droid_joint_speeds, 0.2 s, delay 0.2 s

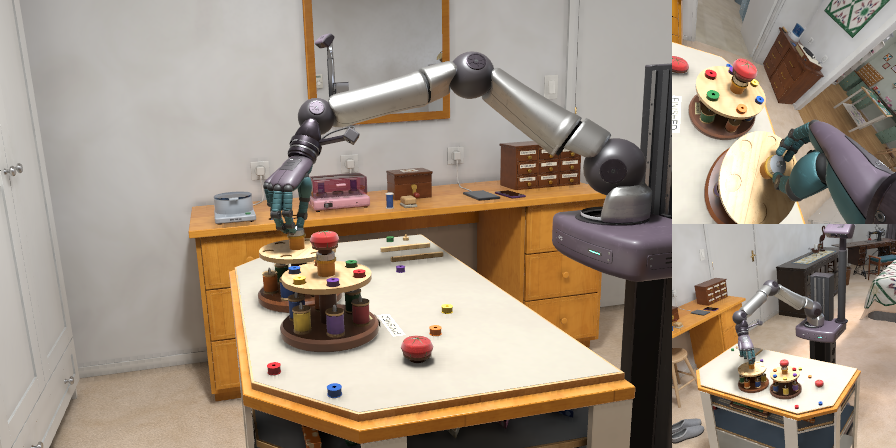R joints 37 56 46 58 -4 54 -59, 708 -75 164, 2 3 -100, 70 72 3, 22, tips 13 28 124, 24 66 125, 6 65 124, -10 40 61, -21 39 55. Torso joints 664. Base. Camera 852 1077 432, -19 -96 -23, -98 20 -5

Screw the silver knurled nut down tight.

[-1.20, -0.44, -1.56, 0.34, -0.30, -0.50, 2.21, 0.93, 0.002, 0.006, -0.001, 0.000, -0.012, 0.001, 0.000, -0.005, 0.001, 0.000, 0.002, -0.007, -0.001, 0.005, -0.007, -0.001, 0.000, 0.000, 0.00]
